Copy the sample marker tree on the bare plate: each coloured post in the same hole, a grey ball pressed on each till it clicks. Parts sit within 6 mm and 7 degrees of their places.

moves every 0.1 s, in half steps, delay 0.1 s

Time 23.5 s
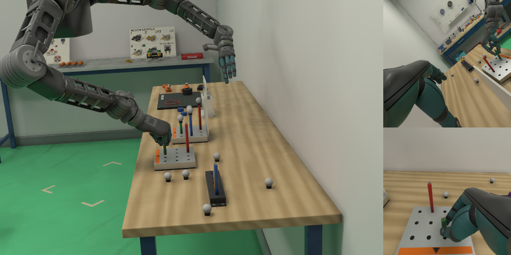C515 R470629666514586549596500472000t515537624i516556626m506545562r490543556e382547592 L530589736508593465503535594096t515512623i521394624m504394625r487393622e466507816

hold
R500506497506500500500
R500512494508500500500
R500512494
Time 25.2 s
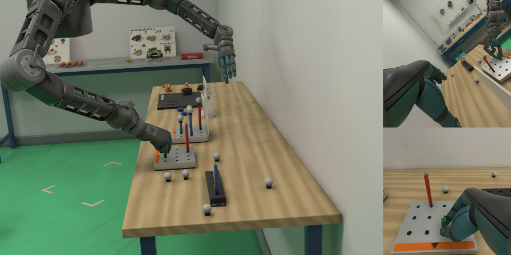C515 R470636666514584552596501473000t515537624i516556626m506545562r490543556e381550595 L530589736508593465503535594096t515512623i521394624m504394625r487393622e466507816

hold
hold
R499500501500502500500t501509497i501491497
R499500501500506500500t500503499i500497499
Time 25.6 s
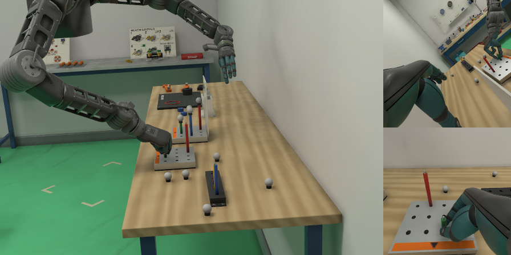C515 R470636665514584552596501472000t515537624i516556626m506545562r490543556e381551595 L530589736508593465503535594096t515512623i521394624m504394625r487393622e466507816

R499500501500506500500t500499500i500501500
R499498499500506500500t500497500i500503500
R500482494t500495500i499505500
R499466484500504500500t500492500i499508500m500499505r500498504
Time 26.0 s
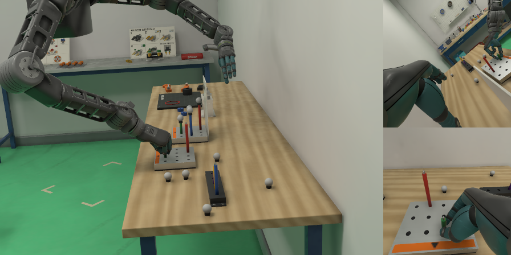C515 R470636665516584552595501469002t515535624i516558626m506545562r490543556e379551596 L530589736508593465503535594096t515512623i521394624m504394625r487393622e466507816

R510458455500508500500t500495500i499506500m500499504r500499505e504458466
R521462426500516500500m500499508r500499506e504452463
R533470404500524500500m500500504r500499506
R535482396499528501500
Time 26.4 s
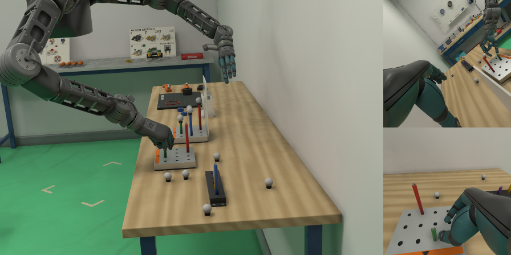C515 R472629658519584551593501463011t515529624i515565626m506544567r490542560e379544591 L530589736508593465503535594096t515512623i521394624m504394625r487393622e466507816

R538490394499530501500m500500502r500499503
R540494394499532499500m500500502e499484490
R540494394499534499500m500500502r500500501e499490493
R538494394497534500500m500500502r500500501e502494496
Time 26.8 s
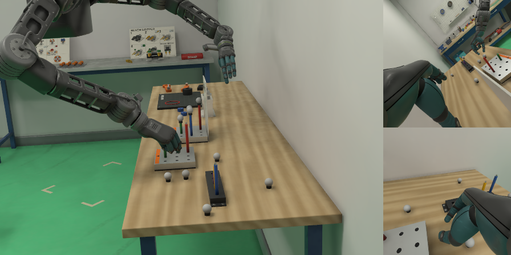C515 R480626636529584546584501445011t515528624i515565626m507543571r490540565e378539587 L530589736508593465503535594096t515512623i521394624m504394625r487393622e466507816

R538492394499536501500m500500502e504496496
R539492395499536499500m500500502e509498497
R540492397499536499500
R539492395497534500500
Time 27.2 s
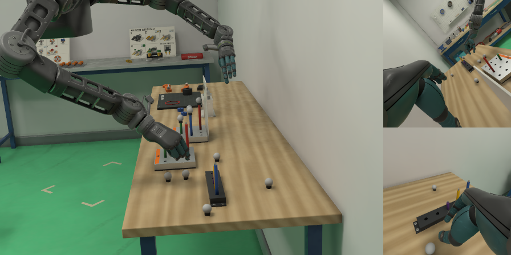C515 R488625615539584537568501427011t515528624i515565626m507543573r490540566e379538586 L530589736508593465503535594096t515512623i521394624m504394625r487393622e466507816

R539494395499534501500
R542494395499532501500e528504495
R542500404499528501500e534504496
R541504412497522500500
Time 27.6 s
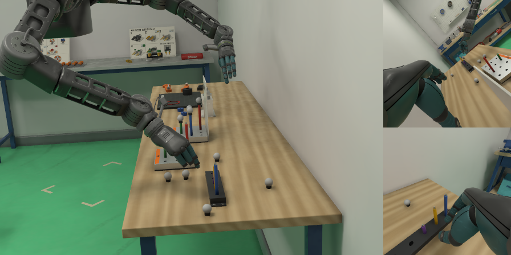C515 R496623594546585527549501413011t515528624i515565626m507543574r490540566e383539586 L530589736508593465503535594096t515512623i521394624m504394625r487393622e466507816

R535514438499516499500
R530520461500512500500
R519518485
hold
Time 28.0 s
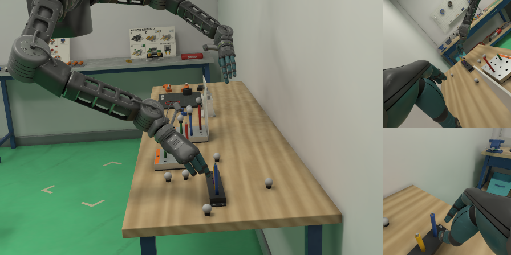C515 R503625580549585521538500408011t515528624i515565626m507543574r490540566e390542587 L530589736508593465503535594096t515512623i521394624m504394625r487393622e466507816

hold
hold
hold
R507512504
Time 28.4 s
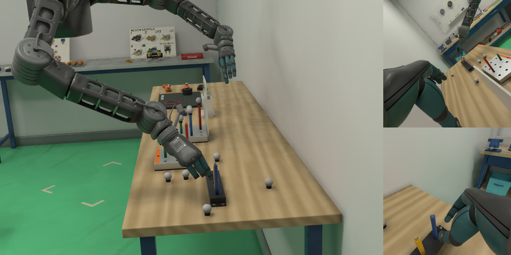C515 R504626579549585520537500407011t515528624i515565626m507543574r490540566e391543588 L530589736508593465503535594096t515512623i521394624m504394625r487393622e466507816

R514526509
R521536513
R522538512
R518532508
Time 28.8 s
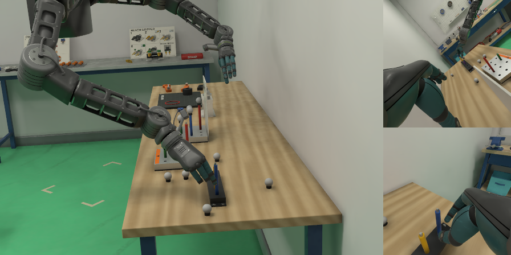C515 R507631581549585520537500407011t515528624i515565626m507543574r490540566e393548591 L530589736508593465503535594096t515512623i521394624m504394625r487393622e466507816

R514526506
R507514504
hold
hold
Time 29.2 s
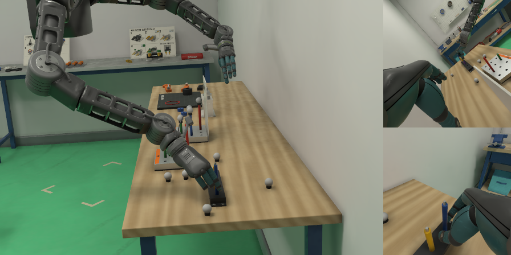C515 R510636582549585520537500407011t515528624i515565626m507543574r490540566e396553595 L530589736508593465503535594096t515512623i521394624m504394625r487393622e466507816

hold
Rt500504500i501494500
hold
Rt500504500i501494500
Rt500504500i501494500
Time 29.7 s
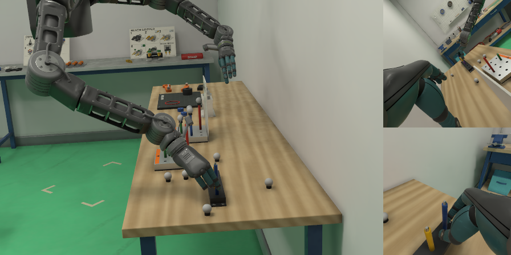C515 R510636582549585520537500407005t515532624i516560626m507543574r490540566e396553595 L530589736508593465503535594096t515512623i521394624m504394625r487393622e466507816

Rt500504500i500494500
Rt500504500i500494500
Rt500501500i500497499
Rt500505498i501493497m500500499r500500499
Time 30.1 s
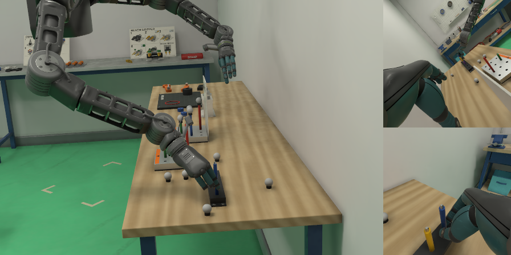C515 R510636582549585520537500407001t515534625i516556627m507543574r490540566e396553595 L530589736508593465503535594096t515512623i521394624m504394625r487393622e466507816

R500502500t501509497i502489495m500500497r500500497
Rt501513496i502489495
R500490503m500500497r500500497e500490492
R500470503m500500497r500500497e496478481
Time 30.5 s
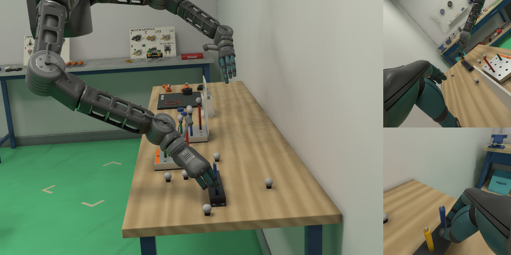C515 R510636582549585520537500407000t515535624i516555626m507543571r490540563e396553595 L530589736508593465503535594096t515512623i521394624m504394625r487393622e466507816

R500442503500496500500t501511497i502487496m500500497e490458466
R497418508500490500500m500500497r500500497e485434451
R488412531500482500500t501509498i502489497m500500497r500501497e481422447
R477424560500476500500t501510497i502488496m500500497e476428457
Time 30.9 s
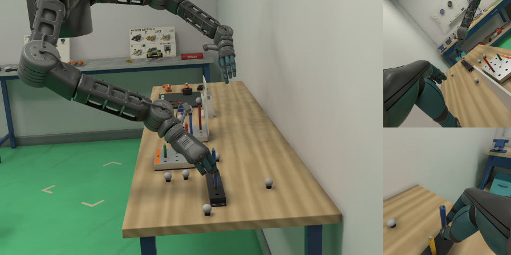C515 R509623583548585522541500409000t515535624i516555626m507543567r490541560e394545589 L530589736508593465503535594096t515512623i521394624m504394625r487393622e466507816

R464456588500472500500t501512496i502487495m500500497r500501497e475450474
R460486600500470500500t501513496i502486495r500501498e476474489
R460506606501468499500m500501498e480494499
R460514606503468500500r500501499
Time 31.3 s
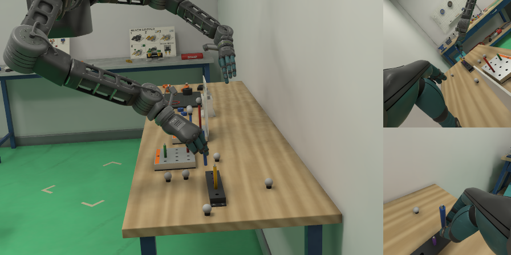C515 R502616601543585530558499418000t515535624i516555626m507544564r490542557e390535583 L530589736508593465503535594096t515512623i521394624m504394625r487393622e466507816

R460516606501466501500t501509498i502490497m500501499
R460516606500466500500t501506499i501493498m500500501r500500501
R460514606501466499500t501507498m500500502e491512508
R457516606503468500500r500499502e494512508
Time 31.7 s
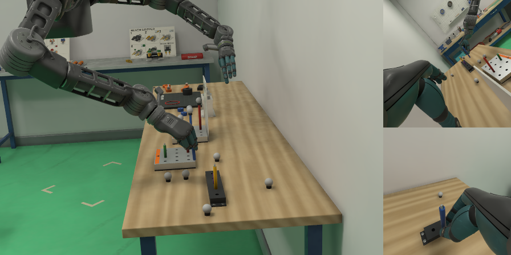C515 R494619623535585539575500434000t515535625i516555626m507544564r490543557e386536584 L530589736508593465503535594096t515512623i521394624m504394625r487393622e466507816

R460514603501470501500m500500502r500499502e497518511
R461516608500472500500e497528517
R463518601500474500500
R466524589501478499500
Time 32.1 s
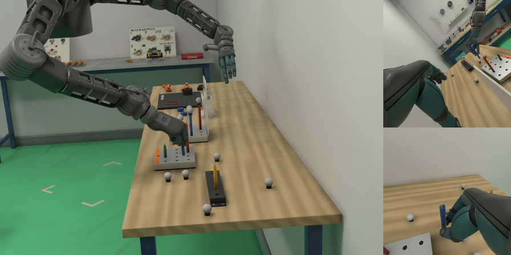C515 R485622644526585546587500450000t515535624i516555626m507544566r490541559e385540587 L530589736508593465503535594096t515512623i521394624m504394625r487393622e466507816

R474526566503484500500i501491497m500500501
R483532540501490501500i501492497
R494526517
R498514504500498500500
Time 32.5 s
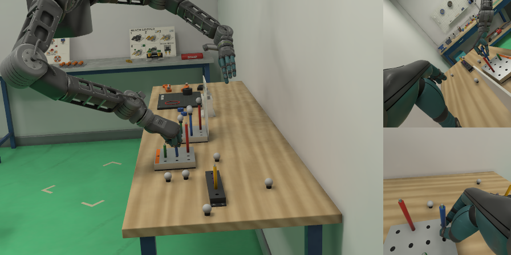C515 R481628656521585548591500459000t515535625i516555626m507544567r490541559e384547591 L530589736508593465503535594096t515512623i521394624m504394625r487393622e466507816

hold
hold
hold
R503502497504500507500
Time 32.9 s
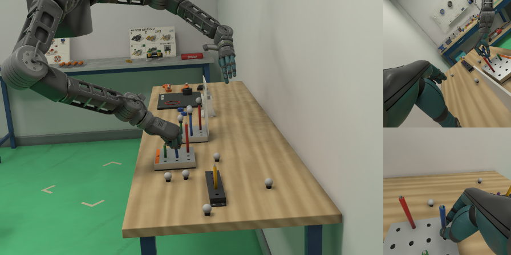C515 R480629656521585549592500460000t515535624i516555626m507544567r490541559e383548592 L530589736508593465503535594096t515512623i521394624m504394625r487393622e466507816

R504502493507500513500
R507504493505500512500
R501508499
R497510503
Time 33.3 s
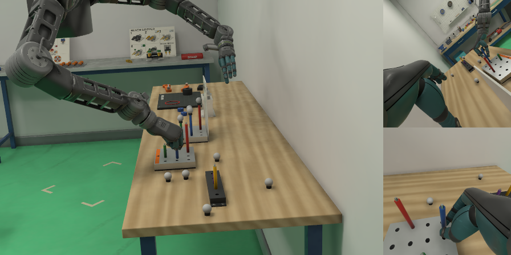C515 R481630655516584551591507460000t515535624i516555626m507544567r490541559e387546590 L530589736508593465503535594096t515512623i521394624m504394625r487393622e466507816

R499508501
R501508499
R500508500
hold
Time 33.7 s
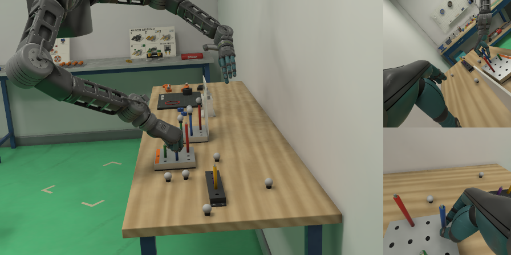C515 R481631656516584552591507460000t515535624i516555626m507544567r490541559e388547591 L530589736508593465503535594096t515512623i521394624m504394625r487393622e466507816

hold
hold
R500506500
R500514500
R500518500
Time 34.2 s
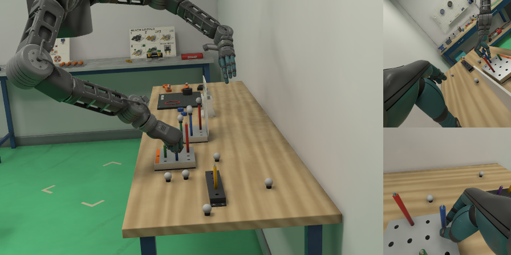C515 R481633656516584551591507460000t515535624i516555626m507544567r490541559e387547591 L530589736508593465503535594096t515512623i521394624m504394625r487393622e466507816

R501518501
R500516500
R500510500
hold
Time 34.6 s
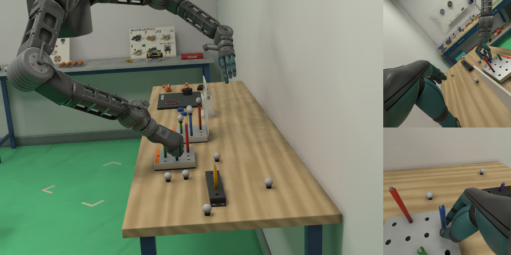C515 R481636656516584552591507460000t515535624i516555626m507544567r490541559e387550593 L530589736508593465503535594096t515512623i521394624m504394625r487393622e466507816

R500502500
hold
hold
R500500500500502500500t501505499i501494499
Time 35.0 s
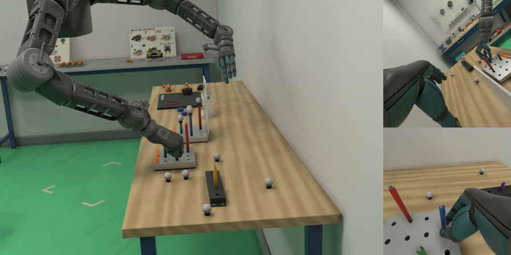C515 R481636656516584552591507460000t515535624i516555626m507544567r490541559e387550593 L530589736508593465503535594096t515512623i521394624m504394625r487393622e466507816

R500500500500506500500t500502500i500498500
R500502500500506500500t500499500i500501500
R499498499500506500500t500497500i500503500
R496484490t500495500i499507500e498486489
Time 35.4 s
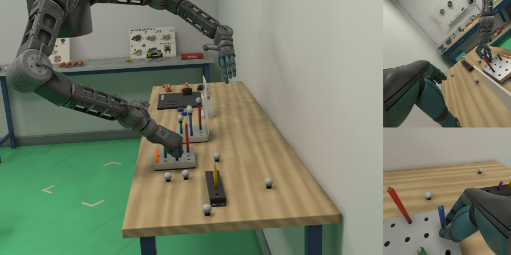C515 R481636656517584551590507457002t515533625i516555627m507544567r490541559e386551594 L530589736508593465503535594096t515512623i521394624m504394625r487393622e466507816

R495468474500506500500t500492499i498515499m500499503r500499503e497468476
R506460442499514499500t500494499i498516498m500499505r500499505e494458470
R517462416499524499500t500499500i500506498m500500505r500499505
R526472402497532497500t500502500i500500499m500499503r500500504
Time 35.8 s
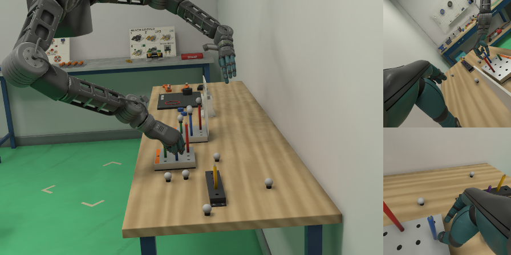C515 R481630648522584549587507451015t515526624i515567625m507543571r490540562e385546590 L530589736508593465503535594096t515512623i521394624m504394625r487393622e466507816

R530480398496538498500t500503500m499500502
R533488401496540498500m499500502e492498500
R533490404496542498500i500499500r500500501e497504503
R533490406496542498500
